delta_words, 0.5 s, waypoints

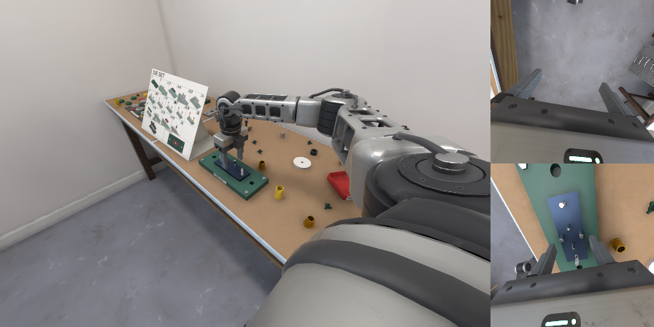R -45 416 511, 0 100 0, 69 0 72, 63. L -424 123 66, 0 100 0, -70 0 -72, 110. Base. Head -46 40. Camera 1267, 0 64 76, 100 0 0

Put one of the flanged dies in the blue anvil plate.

R up 26 tipaway 0 L near 1 tipaway 0 B501500500 E500500
